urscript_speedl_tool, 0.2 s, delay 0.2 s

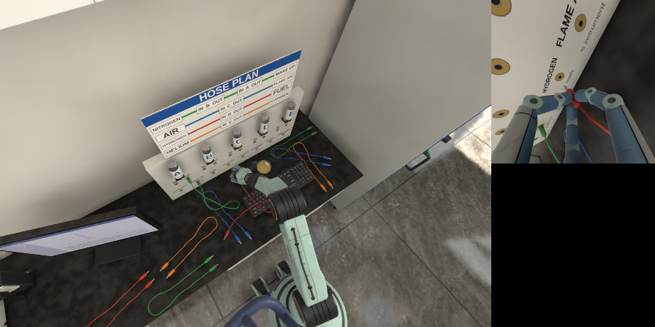R -49 1136 540, -51 66 55, 27 73 -63, 8, tips 0 -10 143, 12 5 144, -12 5 144. Base. Camera 1216, 1 89 46, 100 -1 0

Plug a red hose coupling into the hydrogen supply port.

speedl(in_tool([-0.001, 0.000, 0.005, 0.01, 0.00, 0.03]), a=5)
rq_move(255)
set_thumb([0.000, -0.005, -0.001])
set_index([0.000, 0.000, 0.000])
set_middle([0.003, 0.000, -0.005])
set_base([0.000, 0.000, 0.00])
